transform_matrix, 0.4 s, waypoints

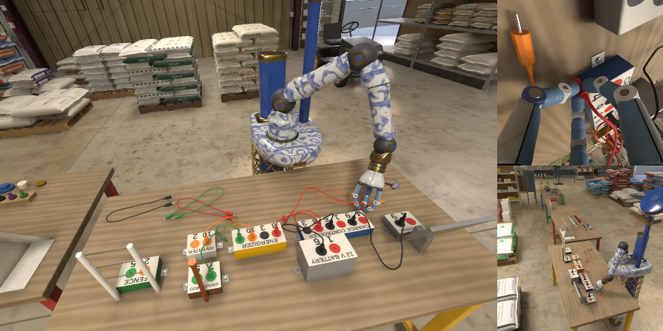R 469 215 39, 41 -37 -84, 60 -58 55, 8, tips 0 -10 145, 12 5 146, -12 3 145. Base. Camera 1004 -273 714, -80 8 -60, 14 99 -6
matrix: 0.688 0.601 0.406 0.469 0.725 -0.584 -0.366 0.215 0.017 0.546 -0.838 0.039; gripper: 0.008; thumb: 0.000 -0.010 0.145; index: 0.012 0.005 0.146; middle: -0.012 0.003 0.145
base: 0.000 0.000 0.000

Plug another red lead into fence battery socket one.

matrix: 0.688 0.602 0.405 0.471 0.726 -0.583 -0.365 0.214 0.017 0.545 -0.838 0.037; gripper: 0.000; thumb: 0.001 -0.008 0.144; index: 0.002 0.001 0.141; middle: -0.002 0.001 0.141
